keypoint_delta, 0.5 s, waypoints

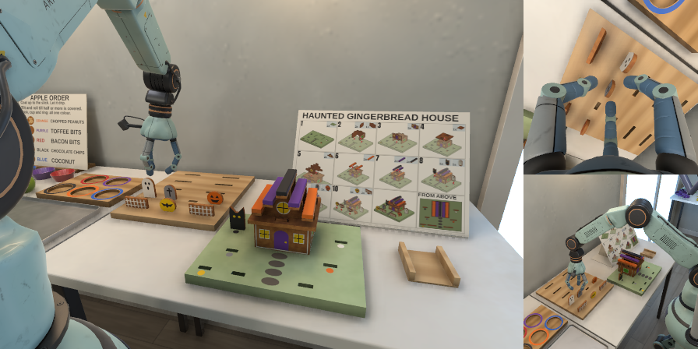R -306 256 767, -18 98 -6, 24 10 96, 44, tips 0 -30 146, 26 15 147, -26 15 146. Base. Camera 373, -1 34 94, 100 2 0

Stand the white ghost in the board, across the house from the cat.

R469513527484498508482497500t500500500i500500500m500500500 B500500500
